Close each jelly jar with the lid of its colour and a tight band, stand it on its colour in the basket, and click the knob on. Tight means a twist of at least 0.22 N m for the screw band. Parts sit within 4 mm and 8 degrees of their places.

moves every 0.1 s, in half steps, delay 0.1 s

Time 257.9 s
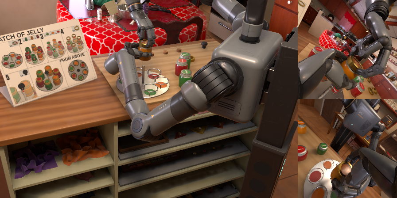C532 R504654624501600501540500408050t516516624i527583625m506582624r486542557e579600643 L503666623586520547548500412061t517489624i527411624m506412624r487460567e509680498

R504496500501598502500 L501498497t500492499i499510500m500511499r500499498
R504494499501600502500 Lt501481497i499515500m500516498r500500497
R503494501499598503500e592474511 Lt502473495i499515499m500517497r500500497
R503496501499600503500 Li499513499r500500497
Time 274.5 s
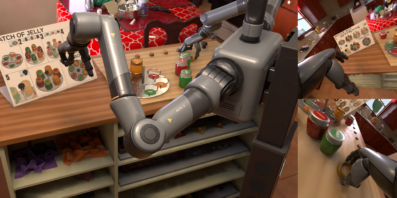C532 R564702689500600500400500501051t516515623i527583625m506582624r487540563e641603643 L450631513511598513576500435095t517509623i529398624m506397624r487460567e506639433

R449456484500488500500r500500497
R419450474500482500500r500500497e476498511
R398454465500480500500t503529493r500500497e453494518
R390462461500480500500
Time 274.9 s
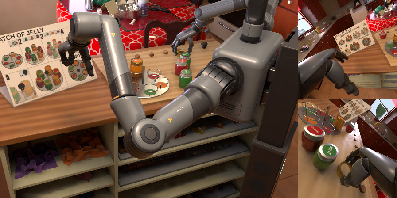C532 R548693683500600499401500489050t516515624i527582625m506581624r487540560e635602645 L450631513511598513576500435095t517509623i529398624m506397624r487460567e506639433

R385458463501480502500
R388464460500480500500r500501498
R386464461500480500500
R387466463500480500500
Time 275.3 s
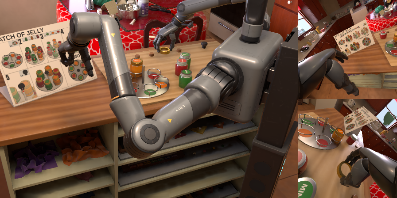C532 R523684675500600500404500473050t516515624i527582625m506581624r487541557e618600649 L450631513511598513576500435095t517509623i529398624m506397624r487460567e506639433

R386468461501480502500r500502499e405494503
R383468460501480502500
R384468461501480502500
R388472460500480500500
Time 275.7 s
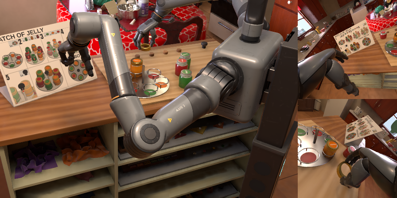C532 R501678667500600500408500460050t516515624i527582625m506581624r486543556e602600649 L450631513511598513576500435095t517509623i529398624m506397624r487460567e506639433

R388472460500480500500e390518472
R387474463501482502500
R389478464503482501500
R411492470502480499500
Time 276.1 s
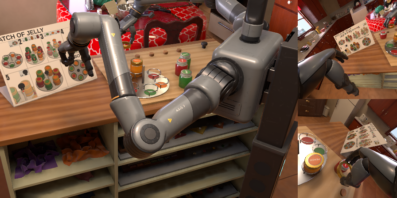C532 R476672658500600499415500447050t516515624i527582625m506581624r486543556e578605643 L450631513511598513576500435095t517509623i529398624m506397624r487460567e506639433

R435504476500482500500e408558439
R468508489501490502500
hold
hold
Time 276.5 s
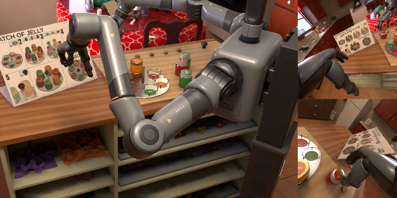C532 R464673654500600500422500438050t516515624i527582625m506581624r486543556e559615632 L450631513512598513576500435095t517509623i529398624m506397624r487460567e506639433

hold
hold
R497500499
hold
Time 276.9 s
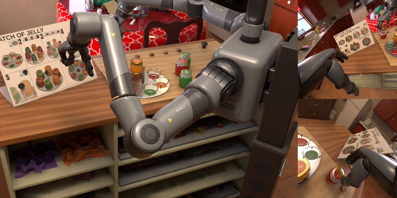C532 R464673654500600500421500438050t516515624i527582625m506581624r486543556e559615632 L450631513512598513576500435095t517509623i529398624m506397624r487460567e506639433

hold
hold
R503524503
R505548502
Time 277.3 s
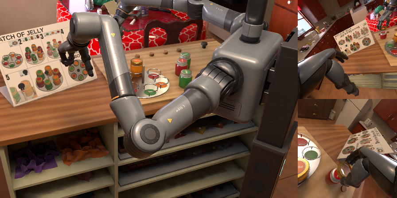C532 R464674654499600500421500438050t516515624i527582625m506581624r486543556e559616632 L450631513511598513576500435095t517509623i529398624m506397624r487460567e506639433

R503552501
R501536502
R502526499
R502514499
